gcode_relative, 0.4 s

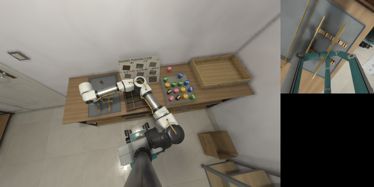R 490 235 98, 0 0 -100, -99 15 0, 0, tips 0 -6 199, 4 4 199, -3 4 199. Base. Camera 101 -20 980, 37 -13 -92, -32 -95 0

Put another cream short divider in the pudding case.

G91 G1 X-0.2 Y-1.3 Z2.2 A0.0 B0.0 C0.0 S47.9
